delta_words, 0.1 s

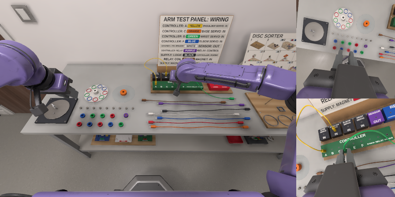R 155 482 512, -1 81 58, 99 7 -9, 11. L -291 349 296, 0 93 37, 100 0 0, 21. Head 0 52. Camera 594, 0 78 62, 100 0 0

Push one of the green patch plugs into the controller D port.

R left 1 down 23 away 25 tipaway 4 ccw 4 tipright 4 close 11 L right 0
